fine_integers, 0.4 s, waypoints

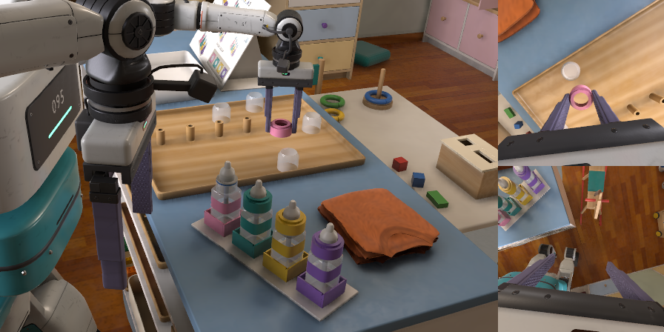R 301 -219 323, 0 0 -100, 0 -100 0, 128. L 489 551 88, 1 1 -100, -100 -5 -1, 54. Base. Camera 452 -757 760, -2 85 -52, 100 6 5
30134,-21891,32290,-31401,4,6,12800,48895,55057,8777,-22701,21530,2,5351,0,0,0

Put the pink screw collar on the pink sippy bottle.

30137,-21882,32290,-31400,5,-9,12800,42054,42773,13286,-26851,16311,49,4354,5,1,0
